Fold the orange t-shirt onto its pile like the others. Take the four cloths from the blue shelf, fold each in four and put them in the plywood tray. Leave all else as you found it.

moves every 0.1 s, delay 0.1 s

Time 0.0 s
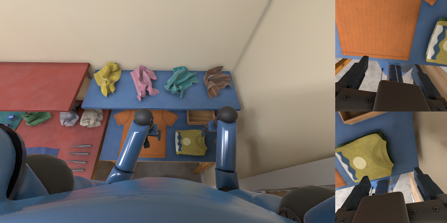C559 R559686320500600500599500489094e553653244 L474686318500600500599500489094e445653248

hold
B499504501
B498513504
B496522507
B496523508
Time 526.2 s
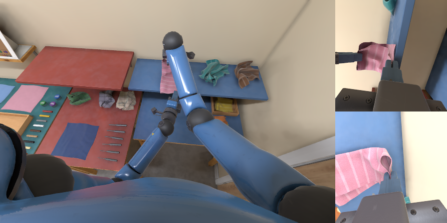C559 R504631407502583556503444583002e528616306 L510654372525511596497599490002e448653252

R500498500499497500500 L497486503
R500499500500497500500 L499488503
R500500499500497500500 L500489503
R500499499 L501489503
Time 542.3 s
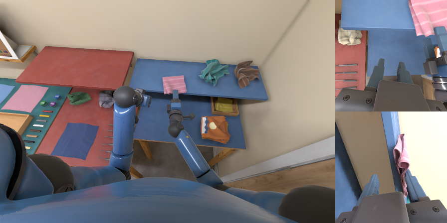C559 R509661373502516599500401516055e548653245 L471647351515584552596500472030e449652264

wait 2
R500500497
R500500495
R500500496
R500500497500500500492
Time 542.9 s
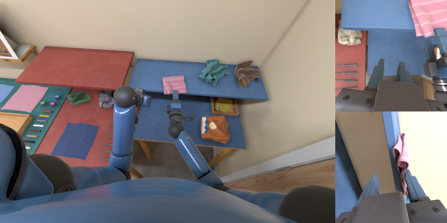C559 R509662371502516599500401516055e548653244 L471647351515584552596500472030e449652264

R500499498
R500498500500500500483
R500496501
R500495501501500500492
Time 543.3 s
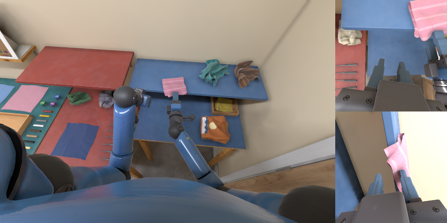C559 R509661371502516599500401516038e549653244 L471647351515584552596500472030e449652264

R500494501
R500494500501499500491
R500493500
R500493501500500500491
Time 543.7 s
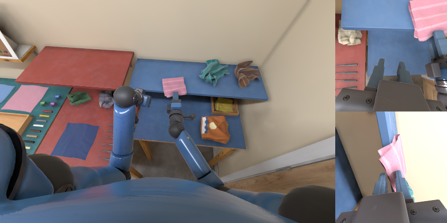C559 R509658371501514599500401514021e549653244 L471647351515584552596500472030e449652264

R500493501500500500500
R500494501500499500494
R500495501501499500494
R500496500
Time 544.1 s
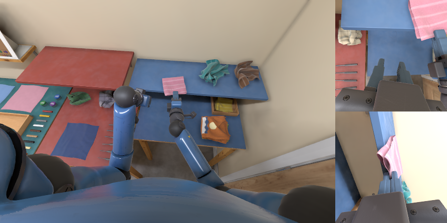C559 R509656372500514599500401514005e549653244 L471647351515584552596500472030e449652264

hold
hold
hold
R500499500
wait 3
R501498495
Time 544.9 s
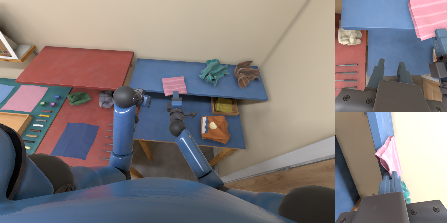C559 R509655372500514599500401514005e549653244 L471647351515584552596500472030e449652264

R501497490
R501497487
R501496486
R502496485
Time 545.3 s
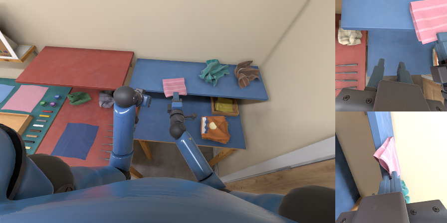C559 R510654367500514599500401514005e551653240 L471647351515584552596500472030e449652264

R503496485
R505497483499501500500
R507496481498503500500
R509496479497503500500
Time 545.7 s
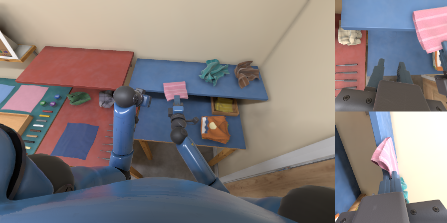C559 R511652360501515599500401515005e554653235 L471647351515584552596500472030e449652264

R511497479498503500500
R513498480498503500500
R514498482498503500500
R515499485497503500500
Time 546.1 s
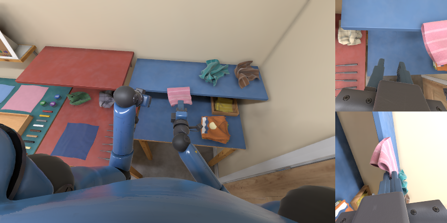C559 R516651352505518598501402518005e558653230 L471647351515584552596500472030e449652264

R516500487496503500500
R518500489496504500500
R520501490496504501500
R521501491495503501500
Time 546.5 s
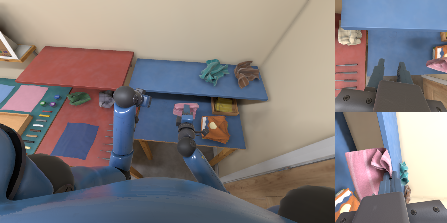C559 R524651345511524596503403524005e562652223 L471647351515584552596500472030e449652264

R520502493495503500500
R512501496
R504500499
hold
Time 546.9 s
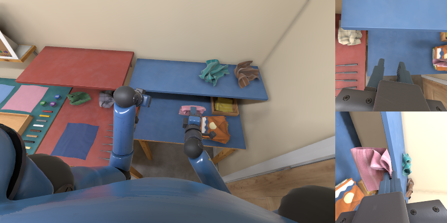C559 R531652343514530595504404529005e563651220 L471647351515584552596500472030e449652264

hold
hold
hold
hold
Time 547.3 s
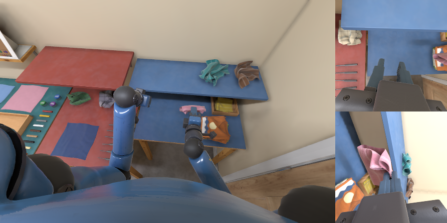C559 R531652343514529595504404529005e563651220 L471647351515584552596500472030e449652264

hold
hold
hold
hold
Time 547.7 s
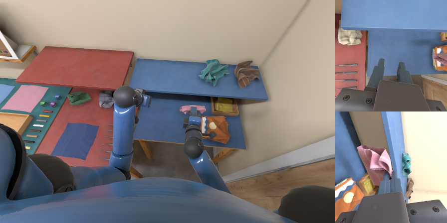C559 R531652343514529595504404529005e563651220 L471647351515584552596500472030e449652264

hold
hold
hold
hold
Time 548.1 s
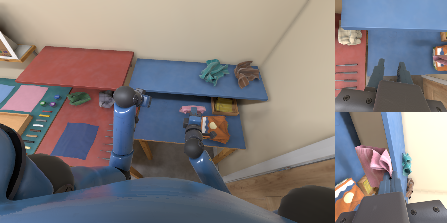C559 R531652343514529595504404529005e563651220 L471647351515584552596500472030e449652264

hold
hold
hold
hold
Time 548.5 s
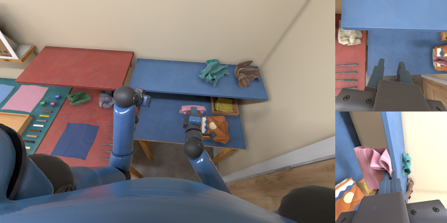C559 R531652343514529595504404529005e563651220 L471647351515584552596500472030e449652264

hold
hold
hold
hold
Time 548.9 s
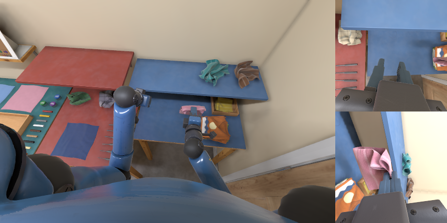C559 R531652343514529595504404529005e563651220 L471647351515584552596500472030e449652264

hold
hold
hold
hold
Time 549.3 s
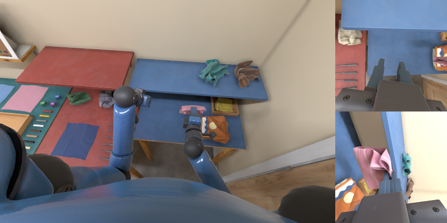C559 R531652343514529595504404529005e563651220 L471647351515584552596500472030e449652264

hold
hold
R500501499 L500501499
R500504499e500504499 L500504499e500505500
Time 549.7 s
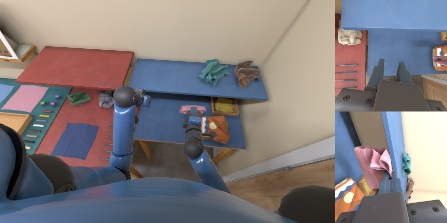C559 R531652343514529595504404529005e563651220 L471647351515584552596500472030e449652264

R500510500e500511500 L500510500e500511501
R500515500e500517500 L500516500e500517501
R500520500e500520500 L500520500e500520499
R500525500e500520499 L500525500e499521497
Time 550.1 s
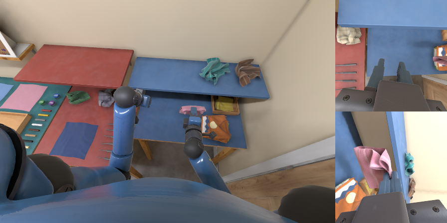C559 R531652343514529595504404529005e563651220 L471647351515584552596500472030e449652264

R500524500e500520499 L500524500e499521497
R500522500e500520499 L500522500e500521498
R500519500e500520500 L500519500e500520501
R500519500e500520500 L500518500e500520501
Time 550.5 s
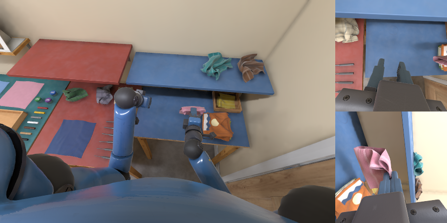C559 R531653343514529595504404529005e563652220 L471649351515584552596500472030e449653262

R500520500e500520500 L500519500e500520500
R500520500e500520500 L500520500e500520500
R500520500e500520500 L500520500e500520500
R500519500e500520500 L500519500e500520500
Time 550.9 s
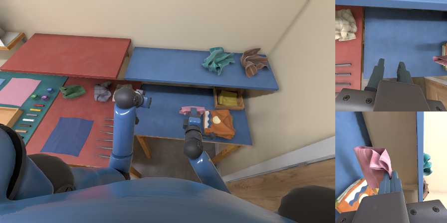C559 R531653343514529595504404529005e563652220 L471648351515584552596500472030e449653262

R500518500e500520500 L500519500e500520500
R500519500e500520500 L500519500e500520500
R500519500e500520500 L500519500e500520501
R500519499e500520500 L500519500e500520500
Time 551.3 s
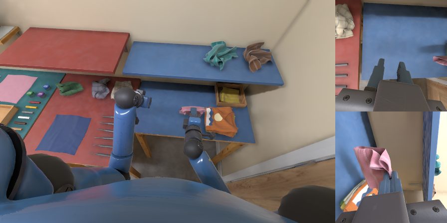C559 R531653343514529595504404529005e563652220 L471648351515584552596500472030e449653263

R500519499e500520500 L500519500e500520500
R500516500e500520500 L500516499e501519503
R500510500e499517501 L500510499e501516505
R500504500e499509501 L500504500e501508503
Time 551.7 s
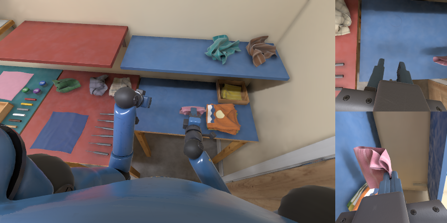C559 R531653343514529595504404529005e563651220 L471648351515584552596500472030e449652263

hold
hold
hold
hold
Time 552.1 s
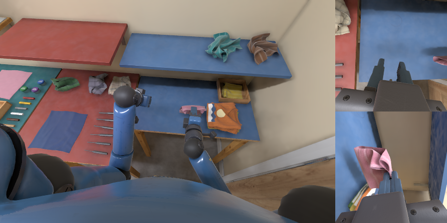C559 R531651343514529595504404529005e563651220 L471646351515584552596500472030e449652264

hold
R518497513
R537494526499501501500
R543492531499502501500
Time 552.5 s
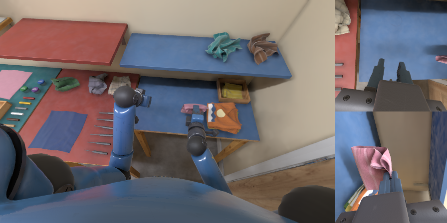C559 R536651347514530594504405529005e562651220 L471646351515584552596500472030e449652264

R541493530499502500500
R540494529499502500500
R539495529499502500500
R538497528499502500500
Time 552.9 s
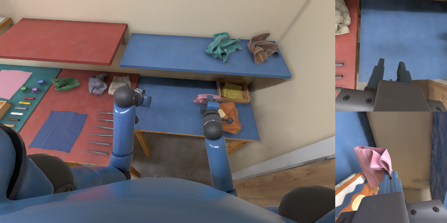C559 R554648360516532594506405531005e554653227 L471647351515584552596500472030e449652264

R537498528
R536499527499501500500
R535500526500501500500
R535500525
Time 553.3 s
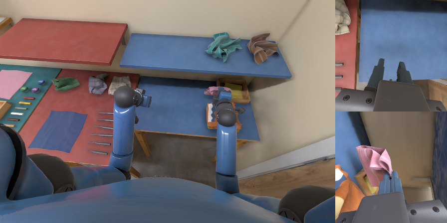C559 R573647374518532593506405532005e554653244 L471647351515584552596500472030e449652264

R535501524
R533502524500501500500
R532503524
R531503524501501500500
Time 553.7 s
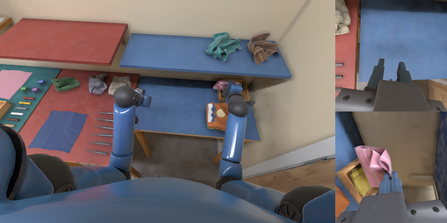C559 R588648385518532593506405531005e558651256 L471647351515584552596500472030e449652264

R529503524
R525503523
R523504523500501500500
R522506525
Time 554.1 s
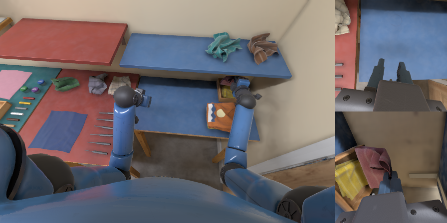C559 R600650396519531593507405530005e563647267 L471647351515584552596500472030e449652264

R521508527
R519510527
R517512526
R513513522
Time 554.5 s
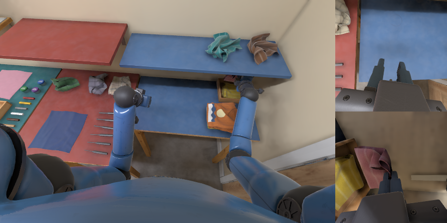C559 R608655408519531593507405530005e569641279 L471647351515584552596500472030e449652264

R509514516
R505515510499500500500
R502514507498500500500
R500515505498500500500
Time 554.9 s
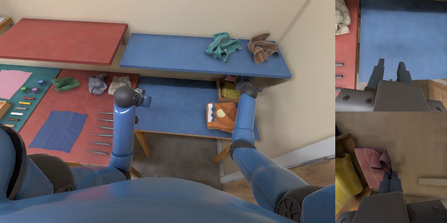C559 R611661414520533593507405532005e571637285 L471647351515584552596500472030e449652264

R500515504498500501500
R500517502498500501500
R500515501498500500500
R500509500498500500500
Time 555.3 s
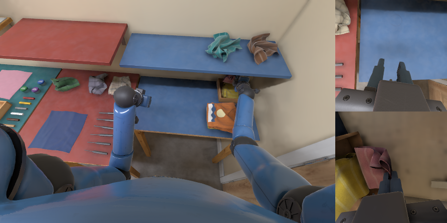C559 R611668415519535592508406535005e572636287 L471647351515584552596500472030e449652264

hold
hold
hold
R501502500499500500500
R503505501498499500500
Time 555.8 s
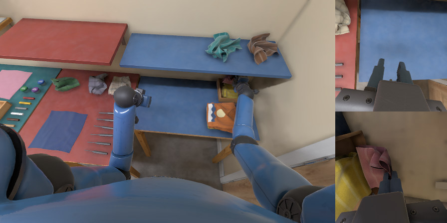C559 R612670415519537591508407536005e572635288 L471647351515584552596500472030e449652264

R503505501498499501500
R502504500498499501500
R500505498496499501500
R500505495494500501500
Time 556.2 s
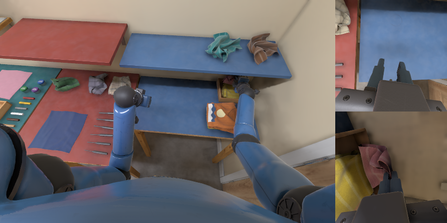C559 R612672415517540590508408539005e573634289 L471647351515584552596500472030e449652264

R499504491492500501500
R499505488492500501500
R499505488493500501500
R499505488493500502500
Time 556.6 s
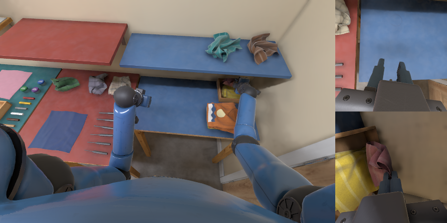C559 R612674411517550585509413549005e573635288 L471647351515584552596500472030e449652264

R499505488492500502500
R499506489492500501500
R499506489492500501500
R499506489492500502500
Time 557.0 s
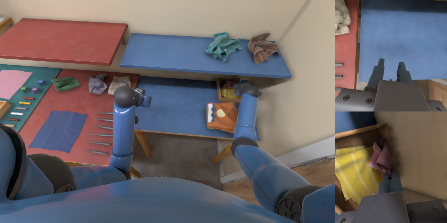C559 R611677406515560579511420559005e573636286 L471647351515584552596500472030e449652264

R499506489491501502500
R499507488491500501500
R498508488492500501500
R499509488491500502500
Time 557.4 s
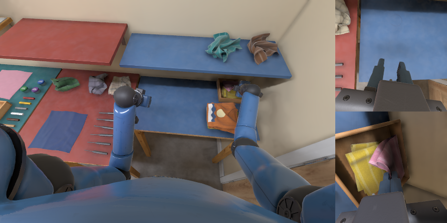C559 R611680401514570570513429569004e573637286 L471647351515584552596500472030e449652264

R499509488491500502500
R499509489491500502500
R498509490492500502500
R499507492494500501500
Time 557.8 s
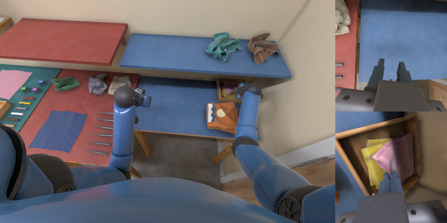C559 R610684395512580559516440578004e573636287 L471647351515584552596500472030e449652264

R499506492495500501500
R499505493495500501500
R500503496
hold
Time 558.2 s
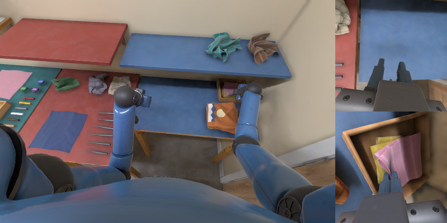C559 R610687393511584554516445582004e573635287 L471647351515584552596500472030e449652264

R500500500499500500500
hold
hold
R500500500500500500503
R500500501499500500507
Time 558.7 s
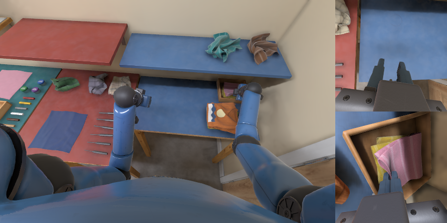C559 R610687393511584553516446582004e574635287 L471647351515584552596500472030e449652264

R500499501
R500498501499500501506
R500498500499500501500
R500498500499500500500
